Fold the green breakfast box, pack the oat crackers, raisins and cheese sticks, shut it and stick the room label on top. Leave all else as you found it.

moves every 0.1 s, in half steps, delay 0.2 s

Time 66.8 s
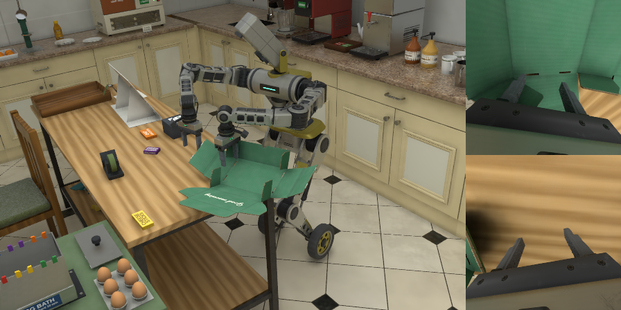C528 R434732705494600493425500566080e433665780 L478731671501600501434502425068e549684667

R484538488477500520500e493500514
R483534489477500520500e493502514
R484532492479500516500
R489528495
R496528500496500503500
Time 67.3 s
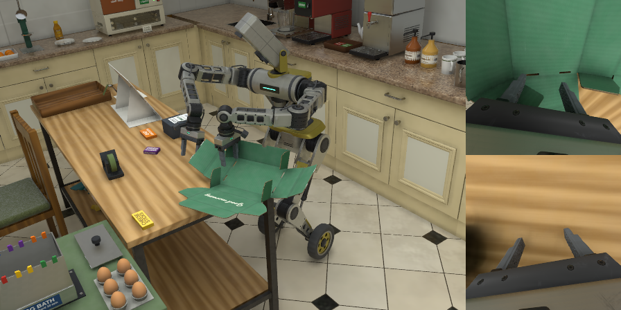C528 R430742702476593472425500567080e431666783 L478731671501600501434502425068e549684667

R499522502
R502516501
hold
R498504499
hold
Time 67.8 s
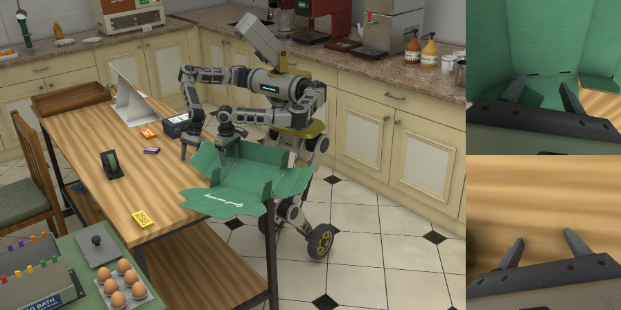C528 R429746702475593472425500567080e431668783 L478731671501600501434502425068e549684667

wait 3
L500500500
hold
hold
R500496500500498500460 L500500500
R500490500500498500460
R498488499498500499460
R500492500498500499462
hold
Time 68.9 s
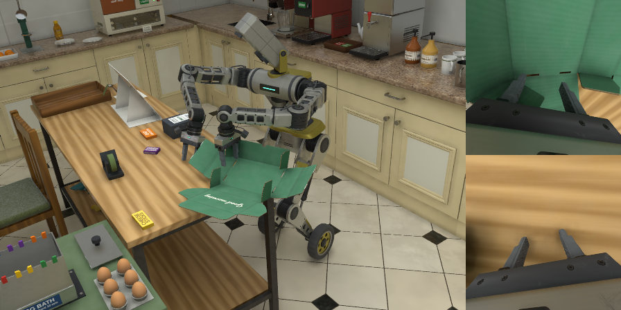C528 R429744702475593472425500566038e430667783 L478731671501600501434502425068e549684667

R500500500
R498508499
R500516500
R500520500
R500520500
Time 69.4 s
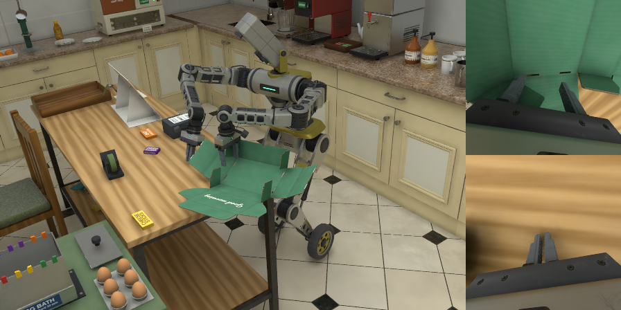C528 R429746702476593472425501566007e430668783 L478731671501600501434502425068e549684667

R500526500
R500532500
hold
R500534500
hold
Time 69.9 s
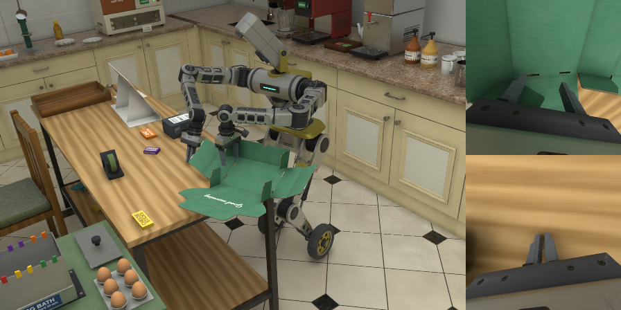C528 R429746702474592471425500566007e430669783 L479731671501600501434501425068e549684667

hold
R500538500
R500542500
R500546500
R500548500
R500550500
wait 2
R500526500504500495523
R500506500
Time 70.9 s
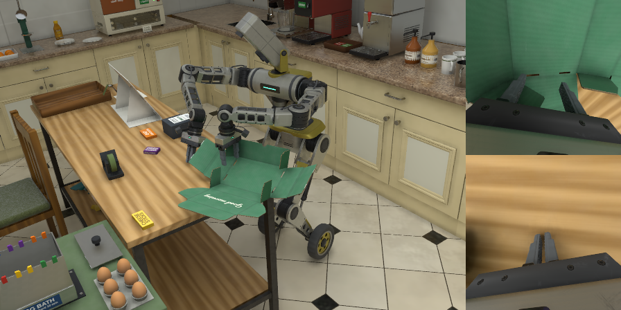C528 R430746702474592470425501566011e430669783 L479731671501600501434501425068e549684667

R487496509
R489488508
R500486500
hold
hold
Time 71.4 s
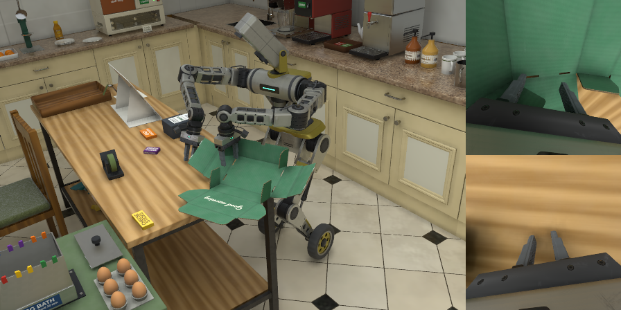C528 R429744702476593472425500566030e430668784 L478731671501600501434502425068e549684667

hold
hold
hold
R502500501
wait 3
R500502500500500500478
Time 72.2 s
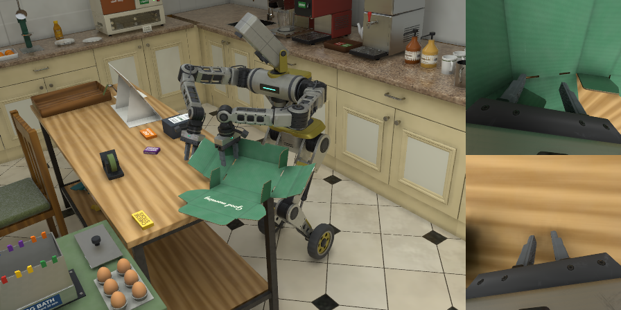C528 R430744702476593472425500566030e430668784 L478731671501600501434502425068e549684667

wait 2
R500502500
hold
R500500500
R500498500
hold
R500504500
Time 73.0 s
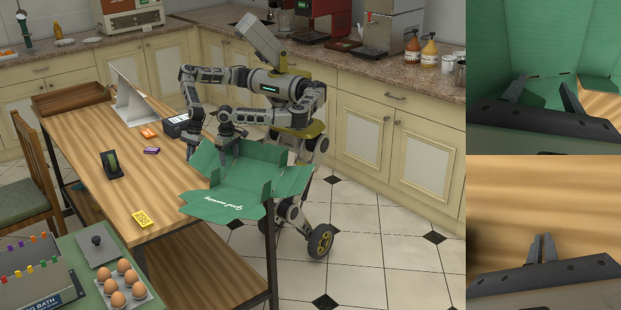C528 R430744702476593472425500566007e430668784 L478731671501600501434502425068e549684667

R500512500
R500518500e502504492
R500520500e502504492
R500522500e501506494
R500528500
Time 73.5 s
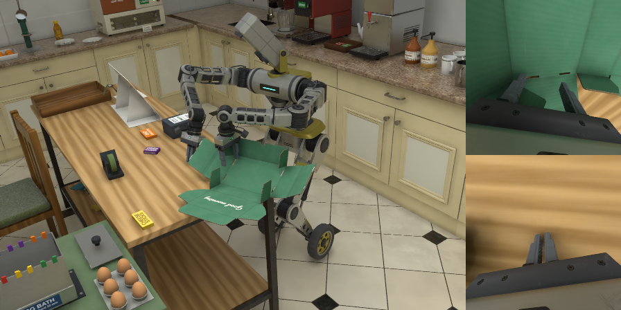C528 R430746702475593472425500566007e430668783 L478731671501600501434501425068e549684667

R500532500
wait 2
R500538500
R500542500
R500546500
R500548500
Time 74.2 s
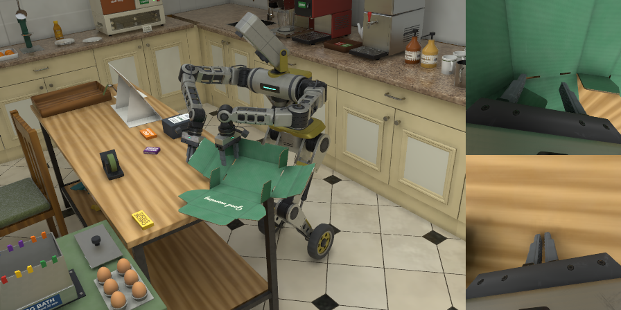C528 R430746702474592471425500566007e431668783 L479731671501600501434501425068e549684667

hold
hold
R500526500504500497523
R500504500
R489494508
R490486506
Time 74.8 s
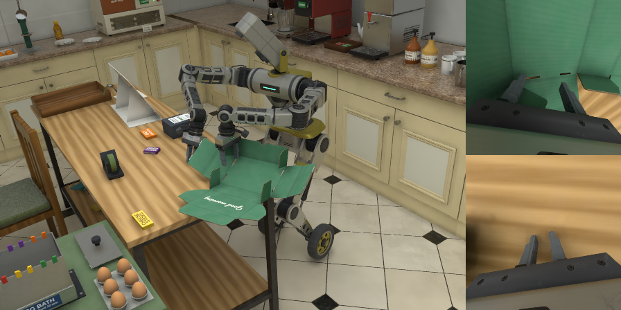C528 R430746702475593473425499566030e431668782 L479731670501600501434502425068e550684667

R500486500498500499500
hold
hold
R500502500500500500478
hold
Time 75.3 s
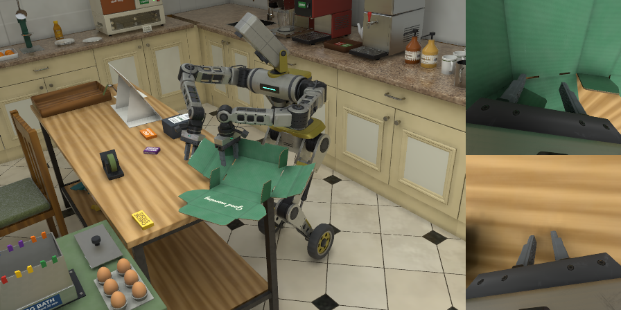C528 R430744702476593472425500566030e431667784 L478731671501600501434502425068e549684667

hold
R500502500
hold
hold
R500500500
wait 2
R500506500
R500514500
R500522500
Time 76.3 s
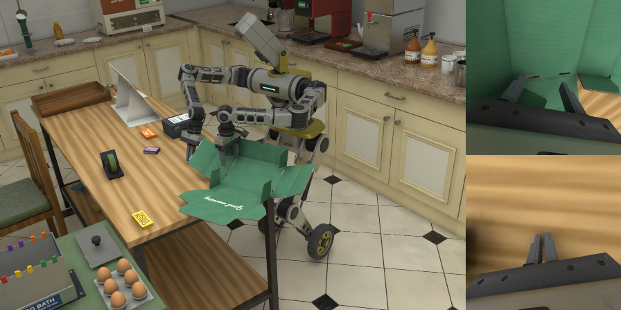C528 R430744702475593472425500566007e430667783 L478731671501600501434502425068e550684667

R498522499
R498526499
R498532499
hold
hold
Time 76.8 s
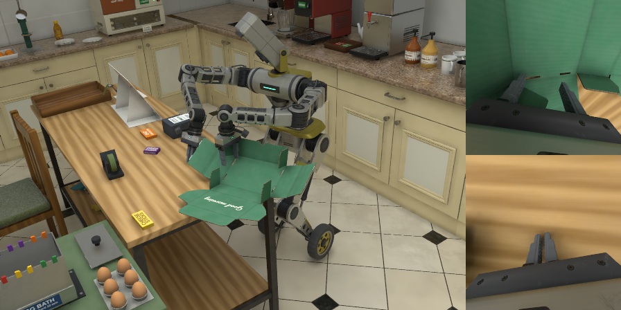C528 R430746702475592471425500566007e430668783 L479731671501600501434501425068e549684667

R498538499
R498542499
R498546499
R498548499
hold
hold
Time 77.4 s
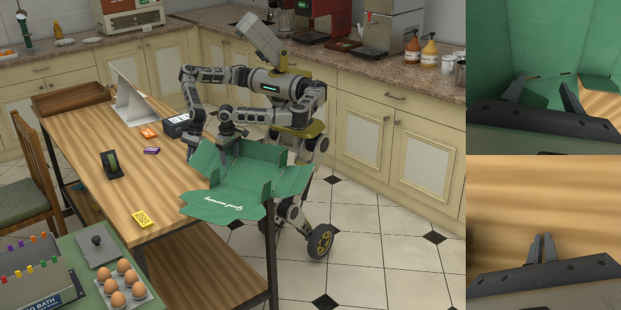C528 R430746702474592471425500566007e430668783 L479731671501600501434501425068e549684667

R500534500501500498523 L500512500500496500500
R502518501 L504522502500492500500
R496500505 L507530503500484500500
R478478518 L509532504500478500500
R469444523 L511536505498474499500
R462420528e494462550 L514538502498472499500
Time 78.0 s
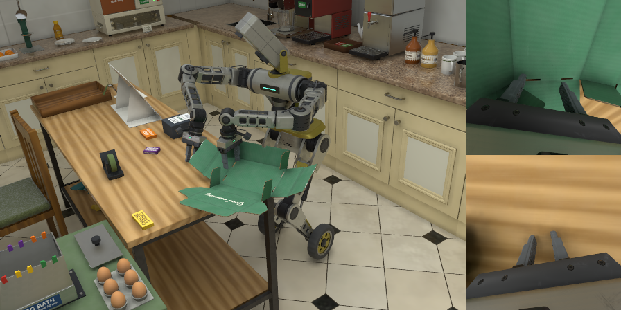C528 R429744703475592471425500566030e430667785 L480736672500600501442501419068e552686666

R454414535 L513536502500474500500
R450418538503502499500 L509532500500478500500
R448426544507504495500 L504524500500486500500
R443434548511504492500 L502518501
R442436552511506490500 L500512500
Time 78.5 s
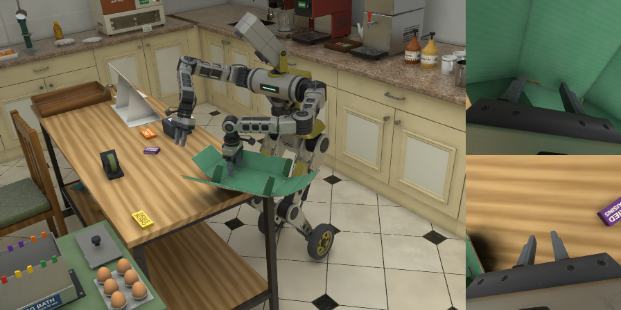C528 R416721714477594474426500568030e429660798 L483745672500600500461501408068e554691665

R443436553511506490500 L500512500
R444438551512506488500 L500510500
R449446546511506490500
R466466530507504495500 L500512500
R484486515504502497500e504490502
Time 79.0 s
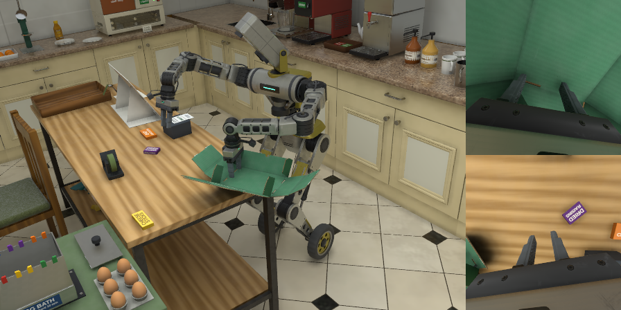C528 R402705727485598484430501571030e429657805 L483746672500600500461500408067e555691665

hold
R498500499
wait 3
R499502497
R497502496
hold
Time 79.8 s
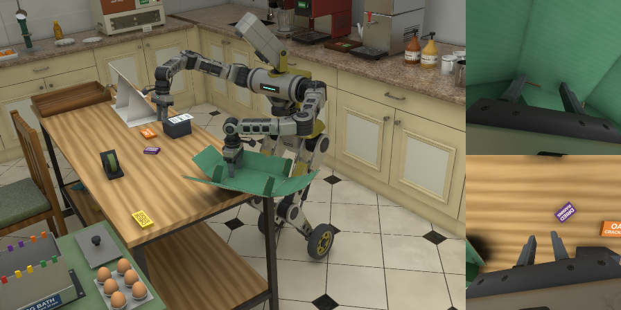C528 R401704728486598485430501572030e429656805 L483746672500600500461500408067e555691665

hold
hold
L491514509500502500500
L482516518500504500500
L473516529501508498500
L469516536500508500500
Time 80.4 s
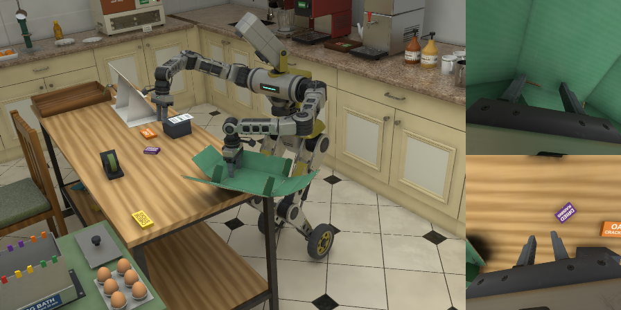C528 R401704728486598485430501571030e429656805 L481746674500600500459500409068e553691666

L465516541502508501500
L467516537502508501500
L475516528500506500500
L487516518
L492518512
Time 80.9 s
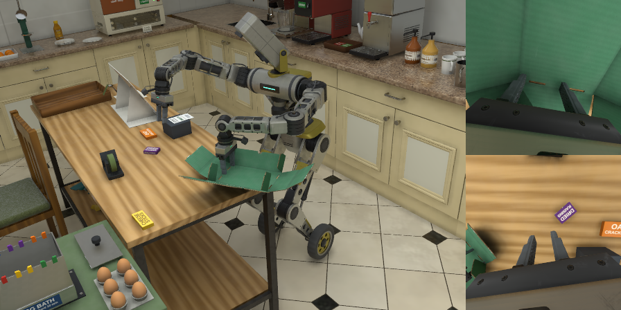C528 R401704728486598485430501572030e429656805 L474746681500600499454500411068e545691669

hold
hold
hold
L489514513503506499500
L479512521505510498500
L471510533504512497500
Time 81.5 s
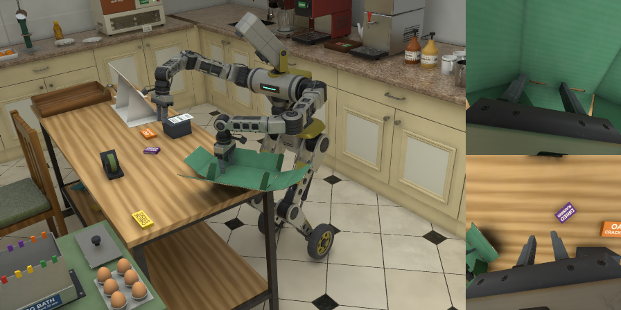C528 R401704728486598485430501572030e429656805 L473746682500600500453500412068e544691670

L467510540503514499500
L464510547503518499500
L461512552503518499500
L458512555504520497500
L459512558504520497500
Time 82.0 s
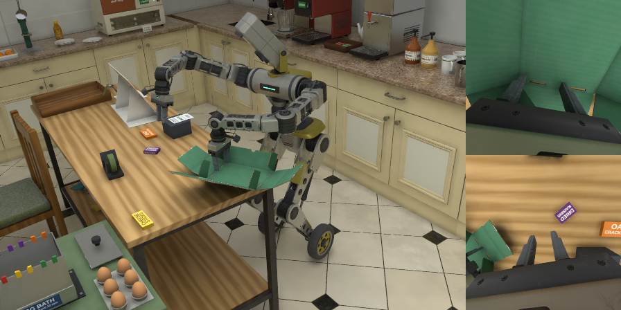C528 R401704728486598485430501572030e429656805 L465746692500600500443500418068e535691676

L458512555503520499500
L460510554503520499500
L462510551504518497500
L467510544504516497500
L476510535503514499500
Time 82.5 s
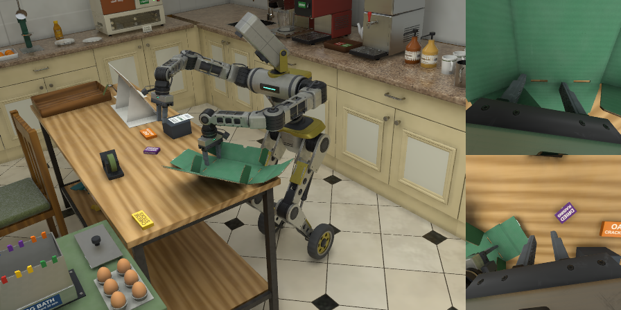C528 R401704728486598485430501572030e429656805 L455746703501600500432500427068e524691686

L483510525504510500500
L489510519
L491510514504504497500
L496510509
L499510506503504499500
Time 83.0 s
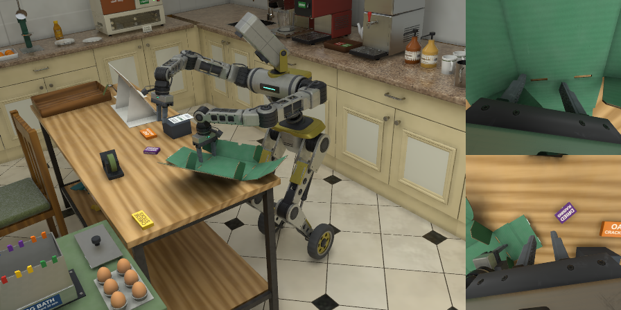C528 R401704728486598485430501572030e429656805 L450746710501600500427501432068e519691691

hold
hold
L500502500502502496463
L503490495
L511474490
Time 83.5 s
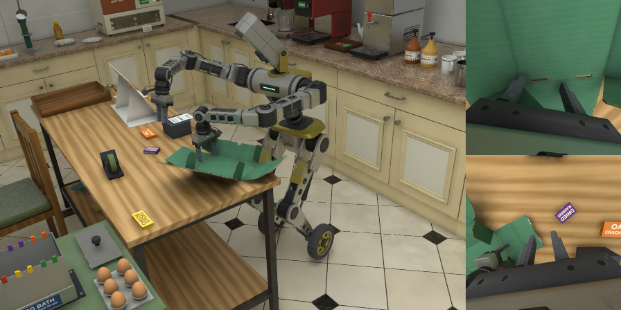C528 R401704728486598485430501572030e429656805 L450746710501600500426501433056e519690691

R505500494500498500500 L522458482500504500500
R528506465498494504500 L537456460494526499500
R553512432496488505500 L548458437487548500500
R565514416494486504500 L555460422483560498500
R568514415494484504500 L556460421481562498500
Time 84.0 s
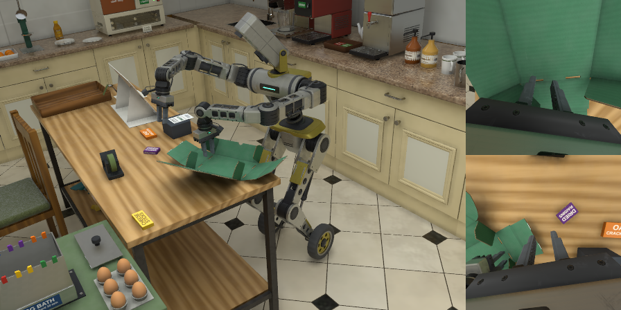C528 R406706721485597483427500568030e430656800 L457737702501600496415499448031e526685683

R566516414494484504500e521496439 L554458420481560498500
R566514414493484505500 L555456418483558498500
R566514414493486505500 L554452415484556497500
R567516417494486504500 L554452415484556497500
R563516420494486504500 L553456413483556498500
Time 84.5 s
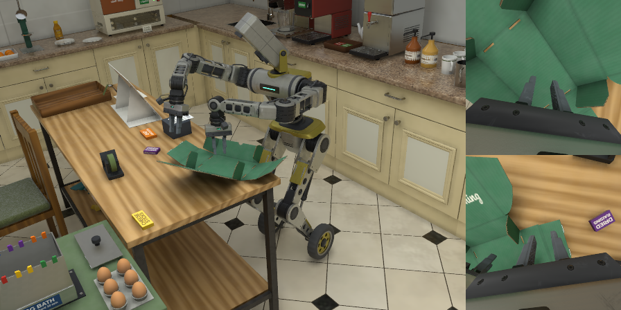C528 R422709700484596477419500558030e435656783 L470726682496598481400495495031e543677670

R558518426494486504500 L552466412483554498500
R540530450495490502500 L549482413486548498500
R518538477 L543498416488538497500
R503530495 L527504444492524498500
R501512498 L512504475
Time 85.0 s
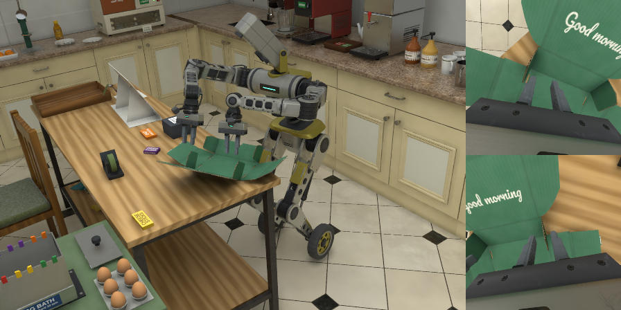C528 R435716682484594471413501549030e440660770 L485718656485595471410499545031e564675663

R500504500 L503502495500504500500
hold
hold
hold
hold
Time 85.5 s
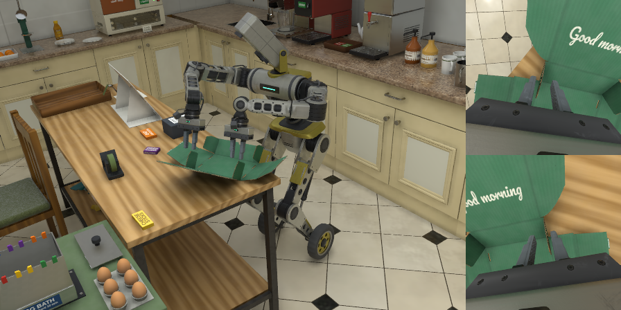C528 R435718682484594470413501549030e440661770 L486718653483594471413500549031e567676663

R500498500
R501498503
hold
hold
hold
R502518505500502500500 L499520502500502500500
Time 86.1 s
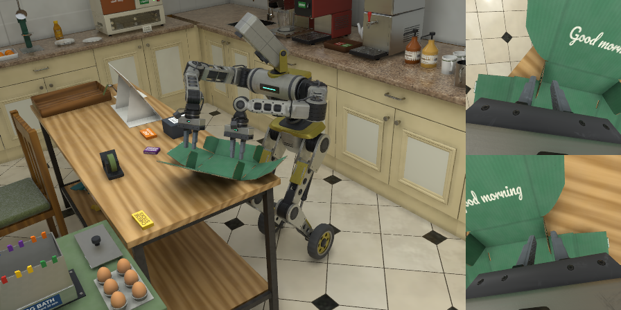C528 R436718682484594470413501549030e440660770 L486718653484594471413500549031e566676663

R504538511500504500500e496502505 L499538502500504500500
R503546508500504500500 L500546500500504500500
R500538504 L500540500
R499534502 L500532500
R500528500 L500528500
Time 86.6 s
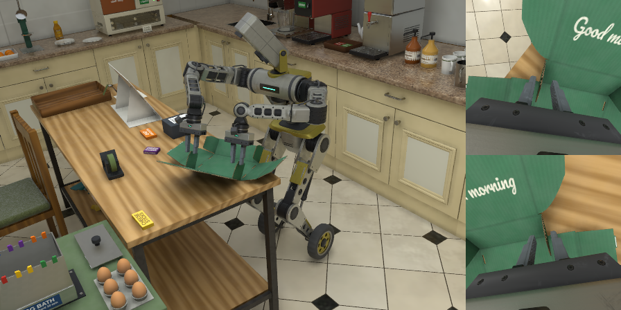C528 R436727684483594471414501551030e439662771 L486727653483594471414500551031e567679662

R502520501 L500520500
R500512500 L500512500
R500506500
L500502500
hold
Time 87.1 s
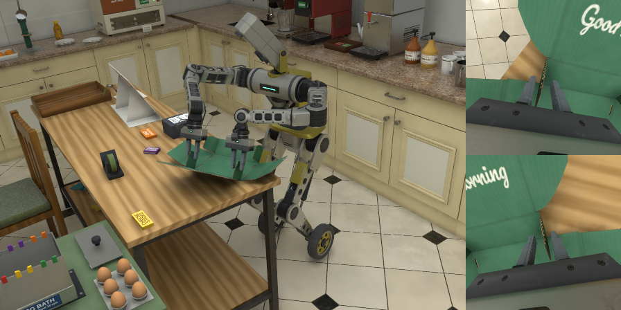C528 R436731684483594471414501551030e439664770 L486731653483594471414500551031e567681662

hold
R500500500500500500495 L500500500500500500495
hold
R500500500500500500495 L500500500500500500495
hold
R498500499500500500495 L500500500500500500495
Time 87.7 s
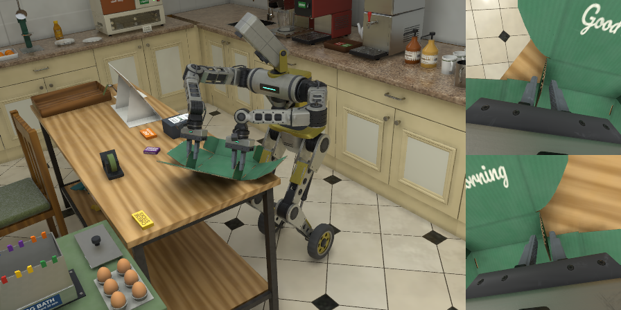C528 R436731684483594471414501551020e439664770 L486731653483594471414500551021e567682662

hold
R500500500500500500495 L500500500500500500495
hold
R500500500500500500497 L500500500500500500497
hold
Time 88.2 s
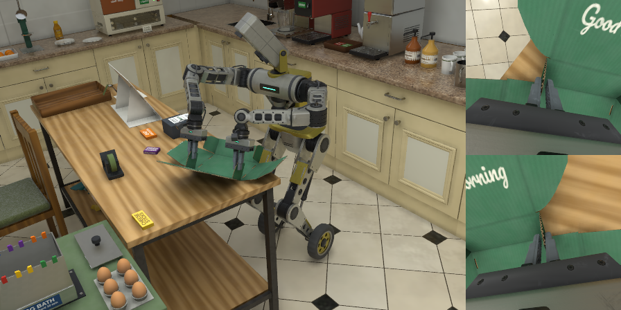C528 R436731684483594471414501551010e439664770 L486731653483594471414500551011e567682662

R500500500500500500497 L500500500500500500497
hold
hold
hold
R500500500500502500500 L494500499500504500500
R496500505500506500504 L484500497500506500504
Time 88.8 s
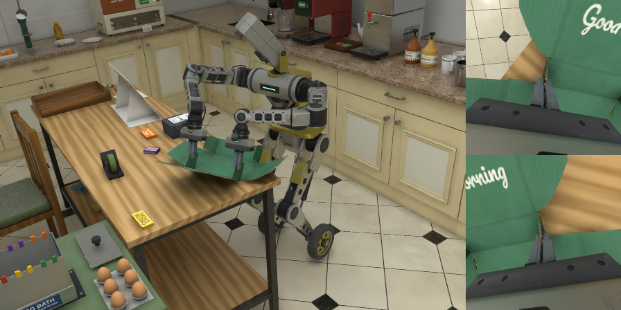C528 R436731684483594471414500552002e439664770 L486731653483594471414500551002e567681662

R489500508498510499500 L475500492499510502500
R484500510498512499500 L467500491501514503500
R481500511501514498500 L460500487501518503500
R480500513500516500500 L455500487502518501500
R480500513498518499500 L455500487499518502500
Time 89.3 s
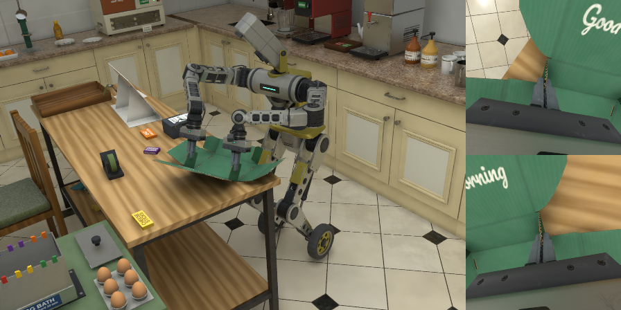C528 R433731686480594473420500560002e438663771 L480731651481594473419501559002e562682663

R480500513498516499500 L459500489501518503500
R486500511500514500500 L464500492502516501500
R489500508500512500500 L470500494502512501500
R493500505500508500500 L479500497500508500500
hold
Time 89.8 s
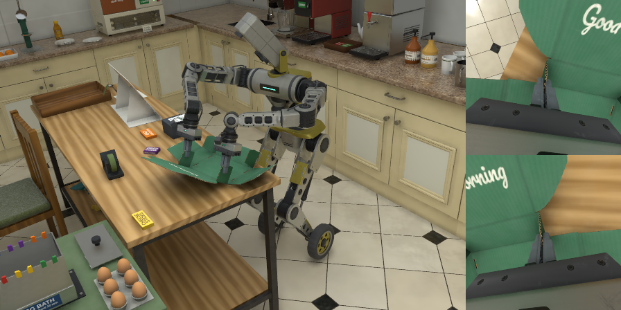C528 R428731690476594476428500570002e438663773 L470731648477594475428501569003e554682665

L497500501
hold
hold
L499500502501500503540
L499500502501500503540
L500500500500500500540
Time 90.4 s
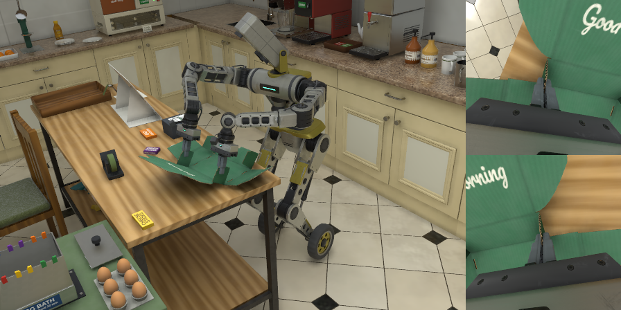C528 R428731690475594476430500572002e437663773 L469731648476594476430500571008e554682665

L501500498500500500540
L500500500500500500540
L500500500500500500524
hold
hold
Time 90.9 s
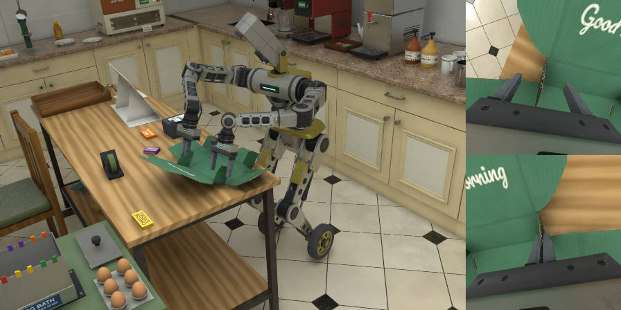C528 R428731690476594476430500571002e437663773 L468731648476594476430500571100e554682665

L502494501
L504484502
L507464512503500499500
L512440530504500497500
L508442557509500491500
L497474589518500482500
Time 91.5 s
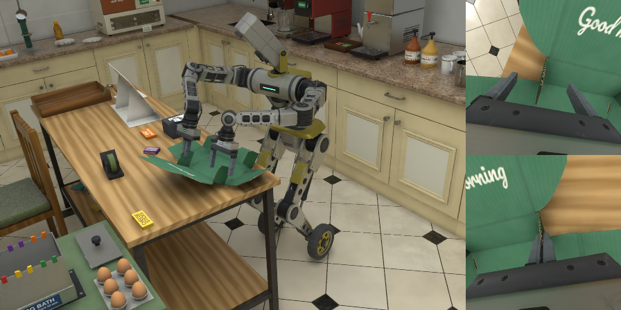C528 R428731690476594476430500571002e437663773 L470726650476594477430500571100e555679665

L490508608525500476500
L492530607526500475500
L500552591521500479500
L507576572517500484500
L509592546512500488500
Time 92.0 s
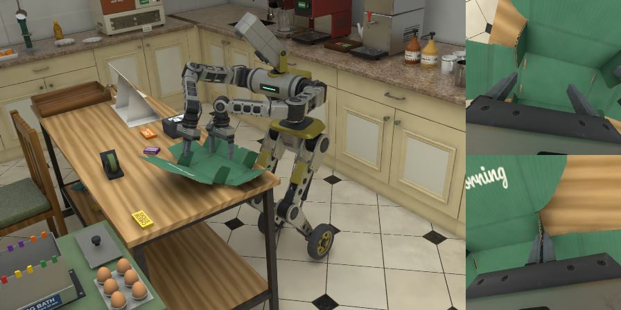C528 R428731690476594476430500571002e437663773 L469724674494600494430500571100e543679670

L505596522
L502584505
L500562500
R503500504 L501536498
R511500510
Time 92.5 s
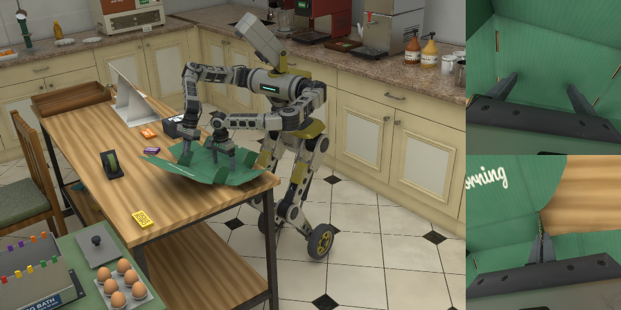C528 R428731690476594476430500572002e437663773 L471746682500600501430500571100e542689671

R520502519502500496500 L501530498
R529504527505500494504
R534512532508500493500
R534520534509500491500
R534530534511500487500
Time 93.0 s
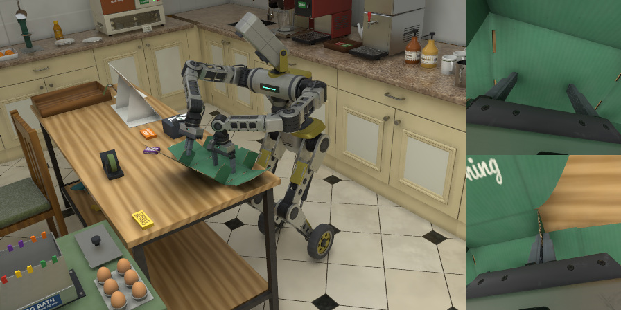C528 R432731695475594476430500571003e436661776 L471746682500600500430500571100e542689671

R532538531513500486500
R528546525514500485500
R522550519513500486500e497520492
R514550513511500487500e498520490
R506546505e498520490
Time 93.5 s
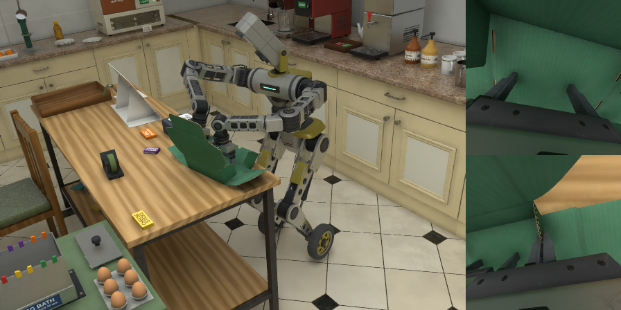C528 R440737701482597483430500572002e435662777 L471746682500600500430500571100e542689671

R499538502505498494500
R500536500
R500538500
R500536500503498495500
hold
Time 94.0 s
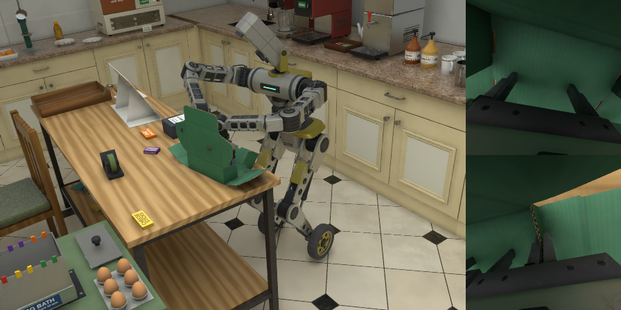C528 R441741702484598486431500572002e435664776 L471746682500600500430500571100e542689671

hold
L498488499501500498476
L499446497
L497408496
L500402496500496500500
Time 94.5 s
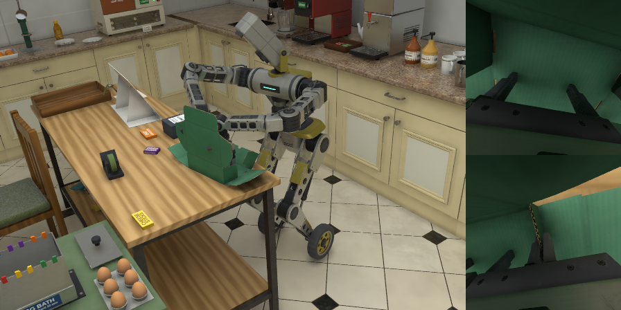C528 R441742703486598486431500572003e435664776 L471744682501600500430500571076e542687671

L505424489500476500500
L513446482500456500500e513466495
L518460477500442500500e519470493
L518464476501438498500
L522472473501438498500
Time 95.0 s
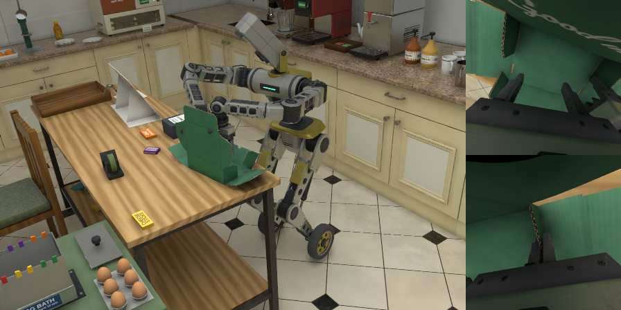C528 R441742702486598486430500572002e435664776 L473722679500600500413500549076e544676670

L525480467500438500500
L530494461500438500500
L533506456500438500500
L536514453500440500500
L535516455500442500500
